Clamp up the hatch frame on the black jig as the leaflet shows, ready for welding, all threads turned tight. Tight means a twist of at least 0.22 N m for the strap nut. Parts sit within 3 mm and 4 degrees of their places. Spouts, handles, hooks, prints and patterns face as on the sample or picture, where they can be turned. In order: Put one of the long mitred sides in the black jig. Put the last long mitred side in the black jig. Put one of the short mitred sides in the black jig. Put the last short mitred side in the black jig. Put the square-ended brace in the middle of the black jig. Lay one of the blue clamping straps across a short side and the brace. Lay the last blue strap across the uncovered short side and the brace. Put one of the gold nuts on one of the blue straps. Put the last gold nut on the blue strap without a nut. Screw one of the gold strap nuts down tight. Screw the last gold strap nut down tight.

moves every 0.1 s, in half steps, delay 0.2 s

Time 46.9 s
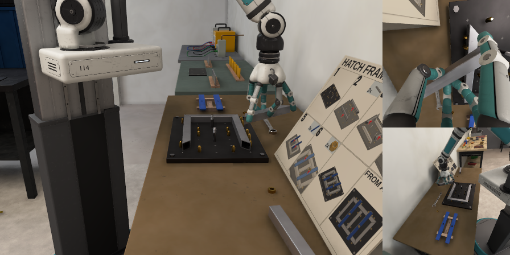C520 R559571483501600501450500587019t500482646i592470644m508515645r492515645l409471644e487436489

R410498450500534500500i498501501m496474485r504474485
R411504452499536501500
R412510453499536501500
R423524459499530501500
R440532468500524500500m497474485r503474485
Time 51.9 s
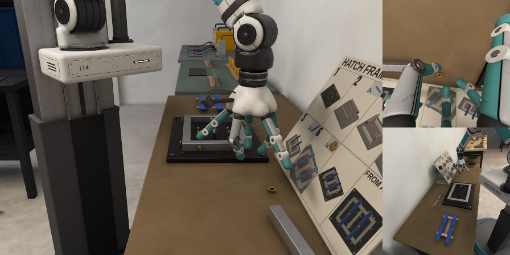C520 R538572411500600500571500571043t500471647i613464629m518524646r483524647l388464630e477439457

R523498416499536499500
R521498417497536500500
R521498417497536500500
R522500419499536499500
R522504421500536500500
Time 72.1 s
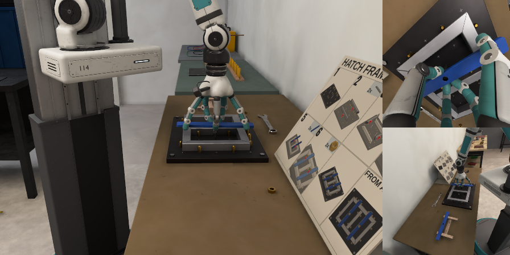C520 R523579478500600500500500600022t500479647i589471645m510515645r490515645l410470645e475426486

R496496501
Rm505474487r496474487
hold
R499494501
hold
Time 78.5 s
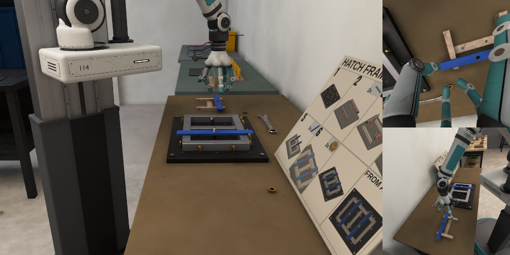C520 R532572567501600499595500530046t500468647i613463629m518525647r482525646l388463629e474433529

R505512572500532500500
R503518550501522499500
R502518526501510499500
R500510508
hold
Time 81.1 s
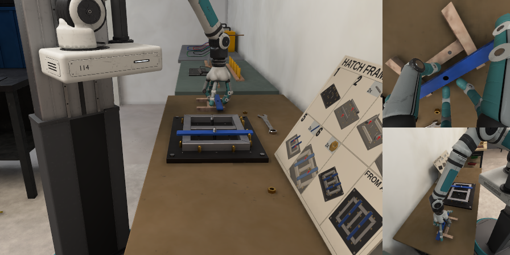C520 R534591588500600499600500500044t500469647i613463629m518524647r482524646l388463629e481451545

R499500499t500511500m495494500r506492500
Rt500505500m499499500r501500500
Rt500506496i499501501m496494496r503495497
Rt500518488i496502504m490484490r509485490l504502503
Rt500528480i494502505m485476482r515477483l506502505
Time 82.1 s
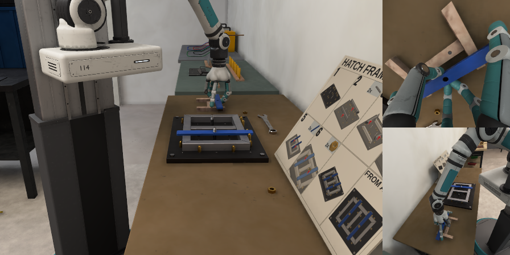C520 R534590588500600499600500500021t500480646i605466635m507516645r493516644l395466636e481452545

R498426483500512500500i494502504r507476485l506502504
R494440464500524500500i493502504m493474484r507475485l507502504
R493458449501532501500i493502504r506475485l507502504
R492470442501534501500i493502504m494474484
R489480436500536500500i495502503r505475485l505502502
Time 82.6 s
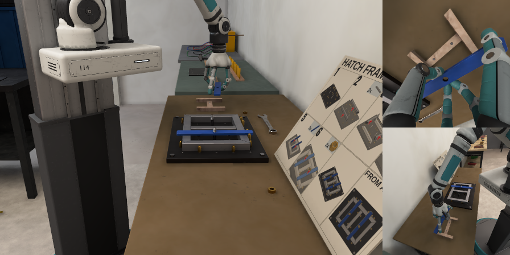C520 R533574583501600500599499487021t500480646i596469642m508516645r493516645l405469642e476441539

R488484435500536500500
R489488433500536500500t500531477m495474484r504475485
R491492435499536501500
R489496436499536501500i499500500m496474485r504475486
R488496435500536500500
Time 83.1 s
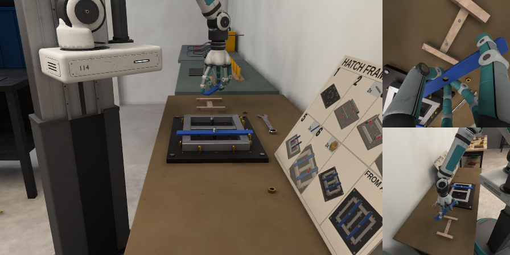C520 R531571566500600500589500455021t500479646i590471645m508516645r492516645l411471645e473433529

R488496432499534499500m497474485r503475486
R489496433499534499500
R489496436500536500500m498474485r502475486
R488494435499536501500
R488494435499536501500m498474486r501475487
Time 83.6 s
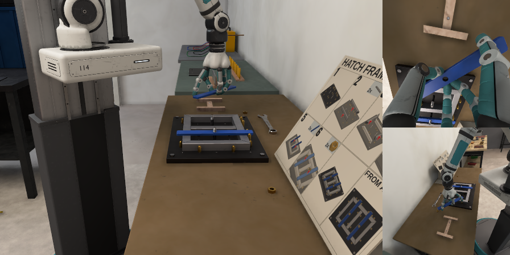C520 R528571548500600500569500428021t500479646i589471645m508516645r492516645l411471645e472428521

R488496435500536500500
R488498435500536500500t500532476m499474486r500474487
R488496435500536500500
R489498436500534500500
R489500436499534499500m500474487r499474487
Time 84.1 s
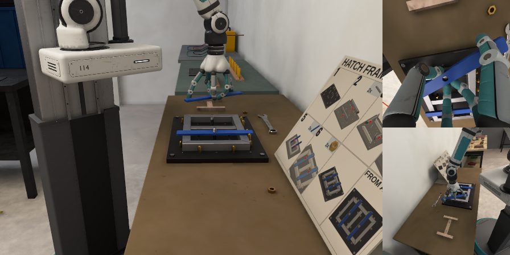C520 R526571530500600500540500408021t500479646i589471645m509515645r491515645l411471645e471425512

R488506435497536500500
R489510439500534500500m501474487r498474487
R489516447500530500500
R491520459500524500500m502473486r498475487
R494520476500514500500
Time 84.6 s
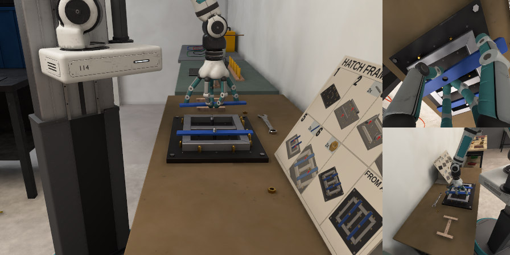C520 R523574513500600500508500400021t500479646i589471645m509515645r491515645l411471645e471424505

R498518489m503473487r497475488
R497508497
hold
Rt500533475m504474487r496475488
hold
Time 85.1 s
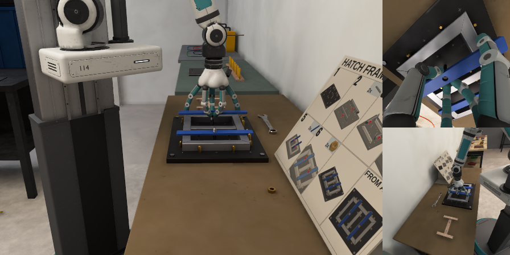C520 R523579508499600500499500400022t500478646i589471645m509515646r491515645l411471645e475426502

R497496500
hold
Rm505474487r495475488
R496496501
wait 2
Rt500534474r495475488
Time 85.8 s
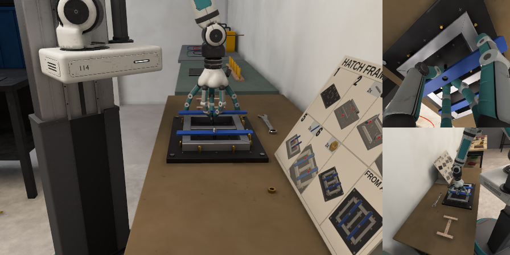C520 R522579508500600500499500400022t500478646i589471645m510514646r490514645l411471645e475426502

hold
Ri513496492l486495491
Ri515495491l484495490
Ri515495490l484495489
Ri513496490l487496490
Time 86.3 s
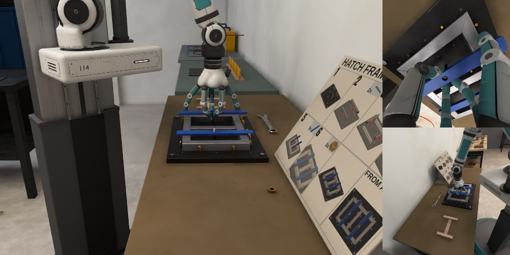C520 R522579508500600500499500400022t500478646i595469642m511514646r489514645l405469641e475426502

Ri510497492
hold
hold
hold
hold
hold
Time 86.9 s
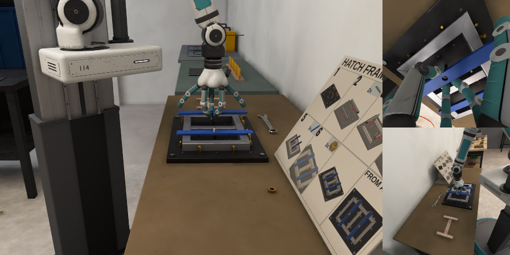C520 R522579508500600500499500400022t500478646i612464630m511514646r489514645l389464630e475426502

R499496499
R500498497
R497500497
R497502497
R497504500
R497504500
R497500500
hold
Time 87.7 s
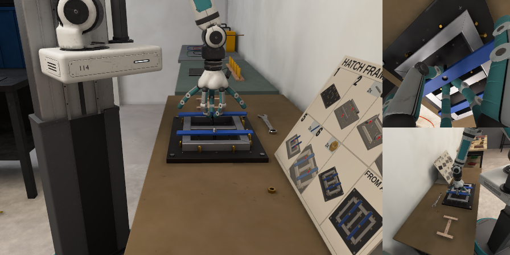C520 R522580508500600500499500400022t500478646i612464630m511514646r489514645l389464630e476427502

hold
R497500500
R497506500
R497510500
R499510499
R499510499
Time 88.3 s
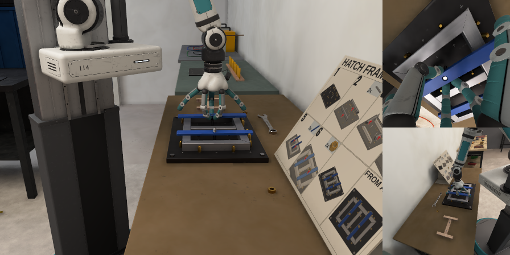C520 R522582508500600500499500400022t500478646i612464630m511514646r489514645l389464630e478428502

R497508500
hold
hold
R497498500t500527482m500481490r499481491
R499496501t500510495m500494498r500494498
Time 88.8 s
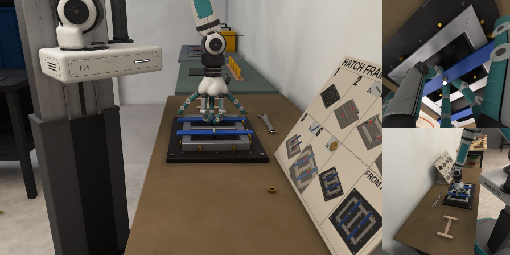C520 R522585508500600500499500400023t500478646i612464630m511514646r489514645l389464630e480430503

Rt500499500m501500500r499500500
R499494499m501500500r499500500
R499490499m501500500r499500500
R497488500t500501499m501500499r499500499
R497478500t500499499m502502499r498502499
R497470500t500494499m506508500r494507500
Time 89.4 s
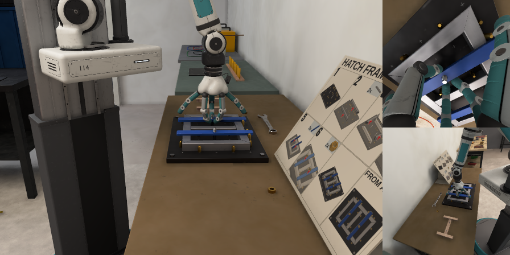C520 R523584508500600500499500400027t500475647i612464630m511516646r488516646l389464630e479429502

R497466500t500492500m507509501r494509501l499500500
R497468500t500495500i501500500m505507501
R497480500t500499501r498504501l499500500
R499492499
R499498499t500501500
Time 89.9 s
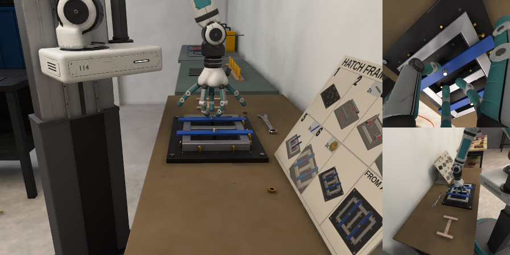C520 R522577508500600500499500400044t500468646i612464629m518523646r483523646l388464629e474425502

hold
Rm500501500r499501500
Rt500491503m505507503r495507503
Rt500474506m516523506r484523506
Rt500455503m527538503r473537503
Rt500455498m528539497r472539497
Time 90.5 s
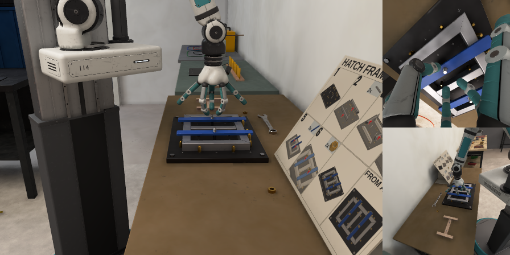C520 R522577508500600500499500400049t500467647i613464629m519526647r481526647l387464629e473425502

Rt500467494m520528494r480528494
Rm510514495
hold
hold
hold
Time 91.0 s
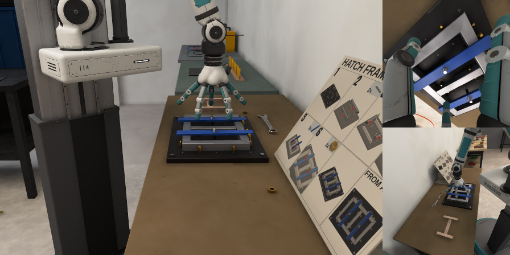C520 R522577508500600500499500400158t500412647i613464629m551571647r449571647l387464629e473425502

hold
R500492503500498500500t500505500m499498500r501498500
R504484510500496500500t500508500m497496500r503496500
R515480525500490500500t500510500m495493500r505493500
R527480540500484500500t500510500m494492500r506492500
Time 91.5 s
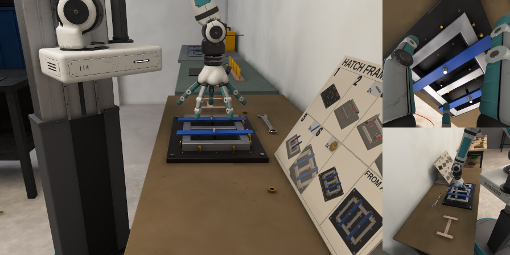C520 R523576508499600500500500400158t500411646i613464629m552572647r448572647l387464629e473425502

R538484555500480500500t500508500m494492500r506492500
R543490564500476500500t500506500m494492500r506492500
R546494567500474500500t500505500m494491500r506491500
R546496567500476500500t500505500m493491500r506491500
R545498565501476499500t500506500m493491500r506491500
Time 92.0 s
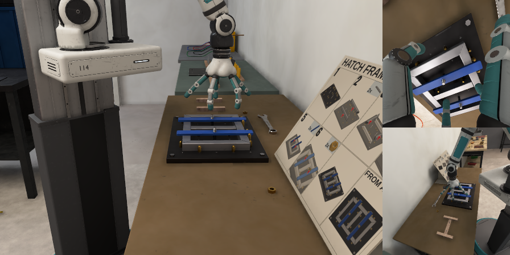C520 R531572520499600500516500401133t500426647i613464629m544560647r456560647l387464629e474426507

R545498565501474499500t500507500m493491500r507491500
R546498567501474499500t500507500m494491500r507491500
R547500568501476499500t500508500m493491500r507491500
R546504567500476500500t500508500m493490500r507491500
R545510565500474500500t500508500m493490498r507490498
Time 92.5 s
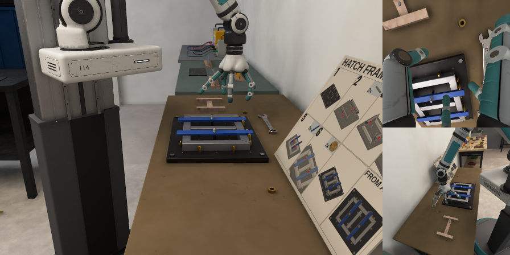C520 R544572538499600499539500408104t500436647i613464629m534547647r466547647l387464629e480433516

R542522562501474499500t500508500m493490494r507490494
R538534555501476499500t500509500m493491490r507490491
R528542542501482499500t500510500m494491488r506491489
R519546526501488499500t500511496m494492491r506492491
R508536512t500511492m494492496r506492495
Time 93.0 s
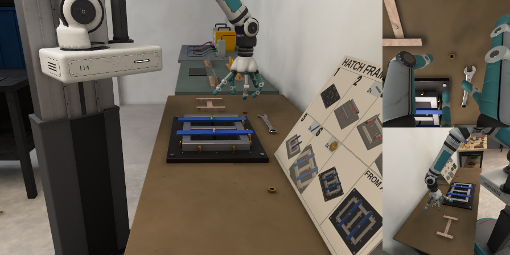C520 R557577556499600499560500420070t500448647i613464629m523531641r477532641l387464629e488445525

R500522503t500511489m494491499r506492498
R497508500t500511490m497495500r503495500
Rt500510494m497496500r503495500
Rt500509497
Rt500507499
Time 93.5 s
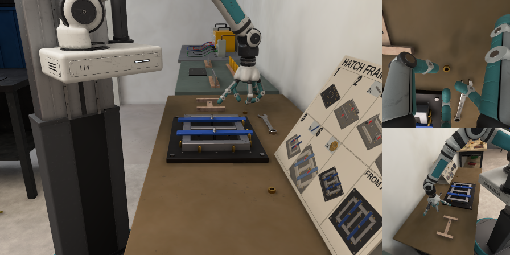C520 R559585560500600500564500423039t500467636i613464629m514519633r486520633l387464629e492452528

Rt500505499
Rt500498499m499499499r501499499
Rt500498499i499500501m498497498r502498498l502500502
R499498499t500501501i500499500m500500499r500500499l500499500
Rt500502499m499499499r501499499
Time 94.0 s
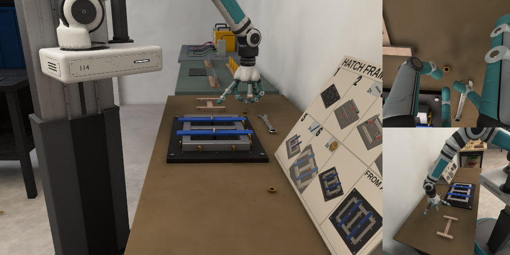C520 R559585560500600500564500423028t500476632i613464629m513518633r487517633l387464629e492452528

Rt500506497i498501502m497496498r503496498l502501502
Rt500510494i495502504m495493495r505493495l505502505
Ri493503506l507503506
R499502499t500498504i503499497m503504503r497504503l498499498
R497510500t500494505i508497492
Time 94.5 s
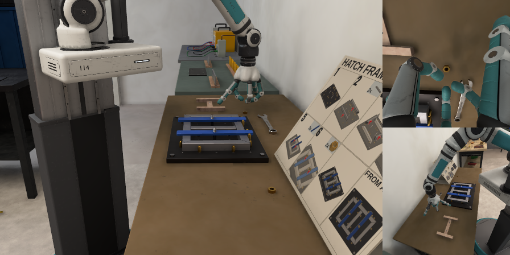C520 R560585560500600500564500423018t500481629i610464632m509513630r491513630l389464631e492452528

R499526501
R499542501t500498501
R499544501i504499496m501501500l499500499
R499532501
R499522499
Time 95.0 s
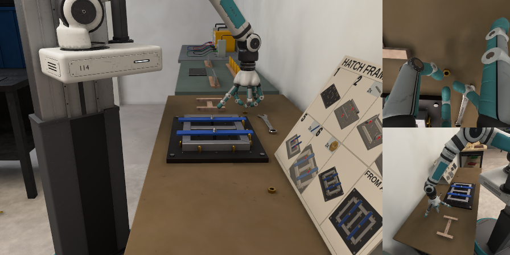C520 R560591560500600500564500423025t500479632i609464632m512517633r488516633l388463630e494456529

R499516499
R499508499
hold
Ri506498495
Ri504499496r500501500
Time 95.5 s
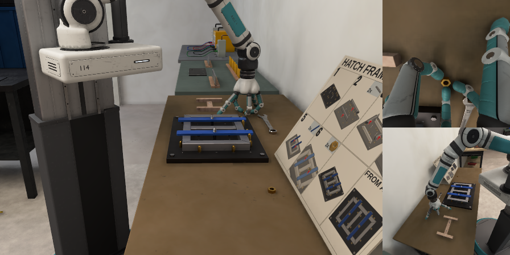C520 R560598560500600500564500423026t500479632i609465632m512517632r488517633l387463629e496460530

Ri503499497
Rt500503500m498497500r502497500
Rt500505500m497496500r503496500
hold
Rt500504500m497496500r503496500
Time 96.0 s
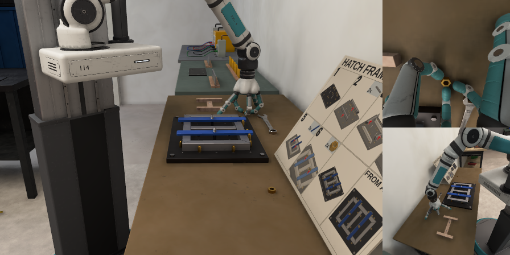C520 R560598560500600500564500423025t500479632i613463629m512517632r488517632l387463629e496460530

Rt500504500m497496500r503496500
Rt500500501m499498500r503496500
Rt500501499i499500501m499499499r500499499l501500501
Rt500503497i495502505m498498497r501498497l505502504
Ri494502505l506502505
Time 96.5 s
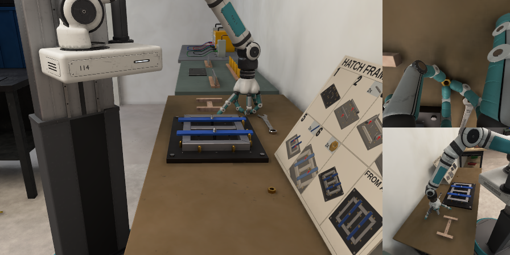C520 R560597560500600500564500423014t500484633i613463629m509512633r492512633l387463629e496460530

Rt500504497i494502505m498497498r502498498l506502505
Rt500504498i494502505l506502505
Ri494502505m499497499l506502505
hold
Ri494502505r501498499l506502505
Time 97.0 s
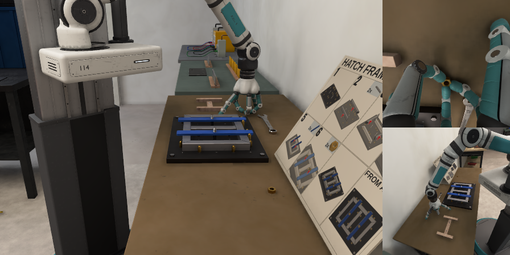C520 R560598560500600500564500423013t500485632i608465633m509512632r492511632l393465634e496460530

R499496499
R499490499
R499484499i496501503m498496497l503501502
R497468500
R497444500
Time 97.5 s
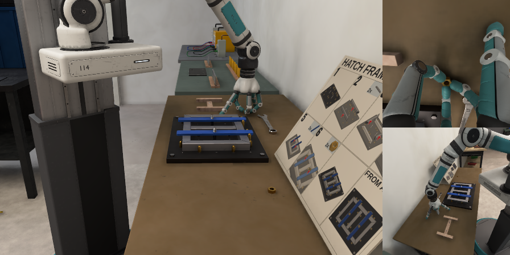C520 R560597560500600500564500423014t500485632i604466637m509512633r492512632l397467638e496460530

R493428493500496500500l502501501
R484424480500488500500
R470434459500478500500l504501502
R457452442500470500500l504501502
R448470430499466501500
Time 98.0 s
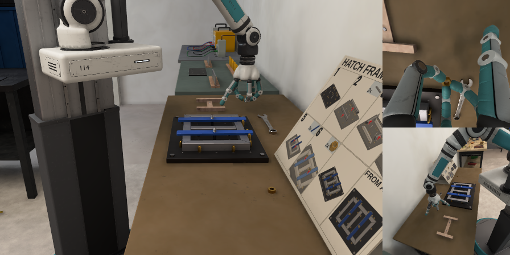C520 R558582558500600500567500426013t500485632i601467639m509512632r492511632l401468640e491449527

R446484425499464501500l504501502
R444492423500464500500
R443496425500464500500
R443498425499464501500
R444500423499464501500
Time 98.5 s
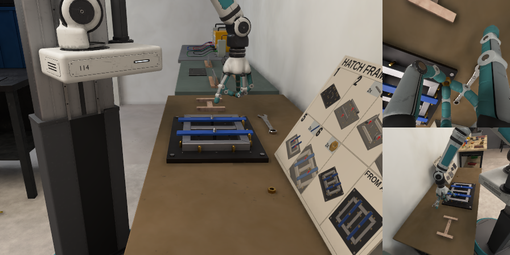C520 R545575540500600500587500451013t500485632i601467639m509512632r492511632l406469642e482434517

R443502425500464500500
R443506425500464500500
R448512430499466501500
R455518441497470500500
R466522455499478499500
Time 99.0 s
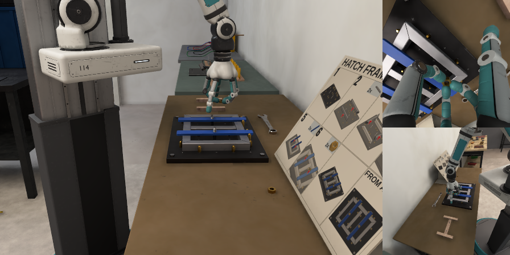C520 R530575519500600500599500483013t500485632i601467639m509512632r492511632l407469643e475427507

R480522475500490500500
R490516490
R496508498499500501500
R497500500
hold
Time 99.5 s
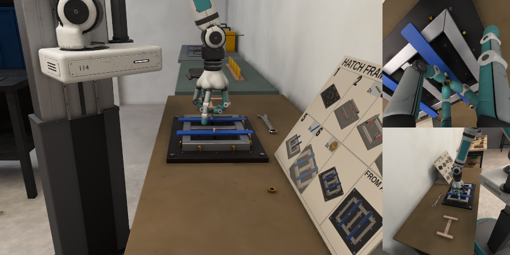C520 R522581509500600500600500499013t500485632i601467639m509512632r492511632l407469643e476427503

hold
R499500499
R499504499
R499508499
R499508499
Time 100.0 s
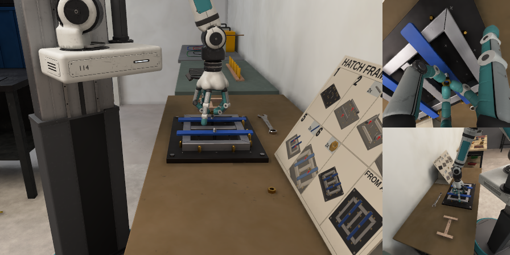C520 R522581509500600499600500499013t500485632i601467639m509512632r492511632l407469643e477427503

R497504500
R497500500
hold
hold
R499504499
R497510500
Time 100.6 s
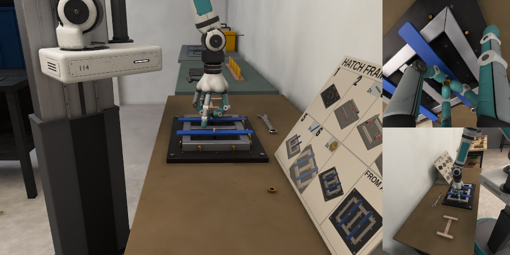C520 R522583509500600499600500499013t500485632i601467639m509512632r492511632l407469643e478429503

R497508500
Rr502499499
hold
R497498500
Rt500502499m499497498
Rt500501500m500499500r500499500
Rt500499500i501500500m500501500r499500500
Rr499501500
Rt500499500m501501500
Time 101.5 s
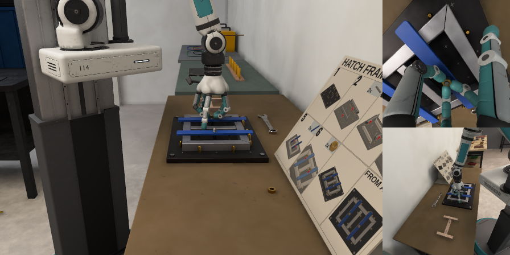C520 R522585509500600499600500499014t500485633i601467639m509513633r492512633l407469643e479430503

Rt500499500r499501500
Rt500496500i499500501m502502500r498503500
Rt500495500i504499498m503503500r497504500l494498496
Ri507498494l488496493
Ri509497493l485495490
Rl489496491
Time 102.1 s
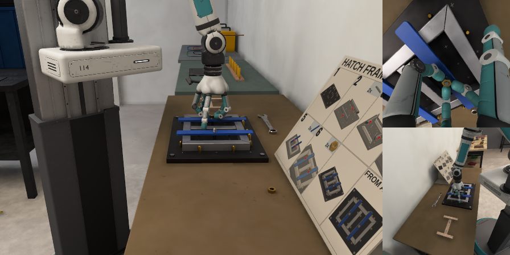C520 R522585509500600499600500499022t500481633i602467639m511515633r489515632l406469642e479430503

Ri507498494l494498495
Ri506498494
Ri504499496l495499495
Ri504499496
R497496500l497499497
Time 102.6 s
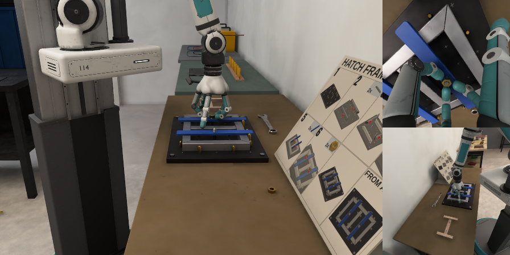C520 R522585509500600499600500499026t500479633i609465632m513517633r488517633l391464633e479430503

R497484500i504498496l498499498
R499470499
R502456487l496499496
R505448473i503499497
R513456444
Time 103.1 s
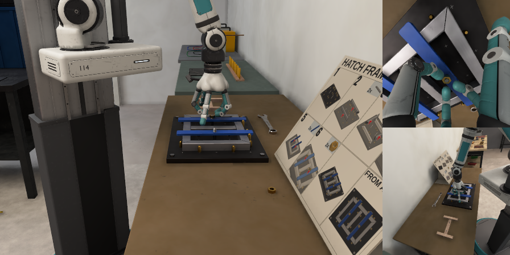C520 R523582509500600499600500499026t500479633i610464631m513517633r488517633l391464632e477428503

R521470417500502500500
R527482403500504500500
R529490399
R527496398500502500500
R529498396499504499500
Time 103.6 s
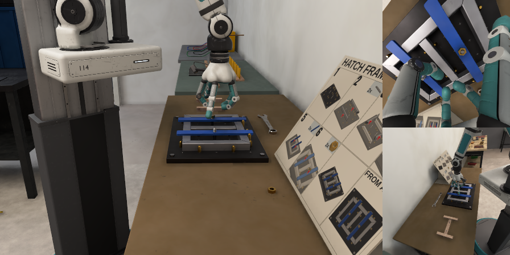C520 R527572492500600500600500498026t500479633i611464631m513517633r488517633l390464632e472424494

R526498396
R527498398497502500500
R527498398
R527498398500504500500
R527498398
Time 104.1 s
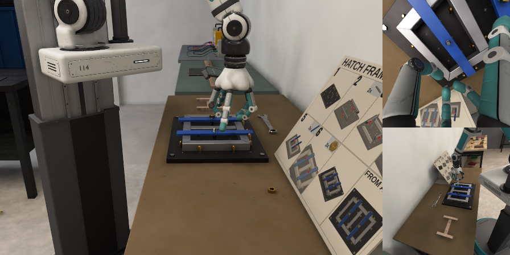C520 R535572463500600500600500496026t500479633i611464631m513517633r488517633l390464632e476428481

R526498399499502499500
R526500399497502500500
R526502399497504500500
R527510400
R526520405499502499500
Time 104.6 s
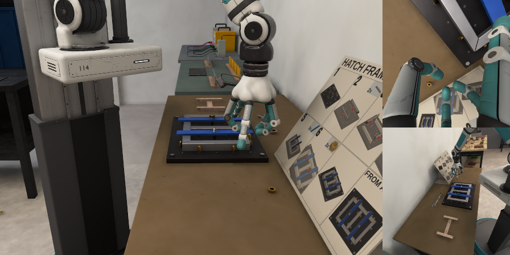C520 R544572435500600500600500493026t500479633i611464631m513517633r488517633l390464632e480436467

R521540417499502499500
R515554437499502499500
R508550465
R502534487
R499516499
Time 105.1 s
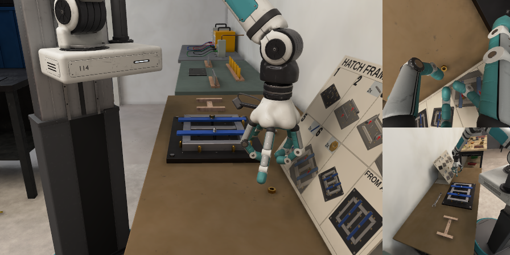C520 R550580411500600500600500491026t500479633i611464631m513517633r488517633l390464632e486451454

hold
hold
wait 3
R497498503
hold
hold
